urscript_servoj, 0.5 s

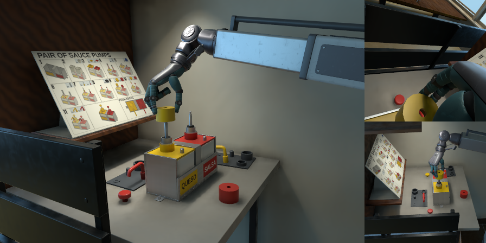R joints 18 100 224 36 -86 -50, 762 -106 249, -13 16 -98, 79 61 -1, 46, tips 16 16 122, 24 78 123, 6 76 123, -8 29 65, -17 31 57. Torso joints 705. Base. Camera 385 603 388, 40 -89 -22, -91 -41 -3
servoj([0.3191, 1.7379, 0.224, 0.6292, -1.5044, -0.8692])
rq_move(128)
set_thumb([0.016, 0.016, 0.122])
set_index([0.024, 0.078, 0.123])
set_middle([0.006, 0.076, 0.123])
set_ring([-0.008, 0.029, 0.065])
set_little([-0.017, 0.031, 0.057])
set_torso([0.705])
set_base([0.000, 0.000, 0.0000])

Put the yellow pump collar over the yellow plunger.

servoj([0.3186, 1.7145, 0.220, 0.6300, -1.4794, -0.8851])
rq_move(169)
set_thumb([0.017, 0.044, 0.114])
set_index([0.022, 0.065, 0.122])
set_middle([0.006, 0.060, 0.118])
set_ring([-0.009, 0.029, 0.063])
set_little([-0.016, 0.031, 0.057])
